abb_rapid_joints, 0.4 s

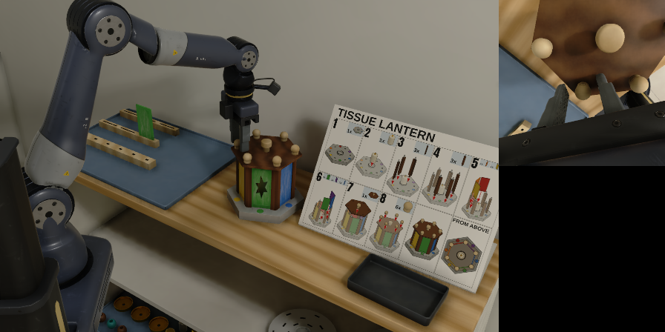R joints 56 33 74 0 73 9, 336 -403 168, 0 0 -100, -90 -43 0, 41. Torso joints 422. Base. Camera -862 -384 842, 85 -3 -53, -3 -100 1
MoveAbsJ [55.5,33.2,73.8,-0.1,72.7,9.0], vmax, fine, tool0;
g_MoveTo 40.6;
Set_torso [421.9];
Set_base [0.0,0.0,0.0];

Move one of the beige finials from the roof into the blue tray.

MoveAbsJ [55.6,33.4,73.9,-0.1,72.3,9.0], vmax, fine, tool0;
g_MoveTo 0.6;
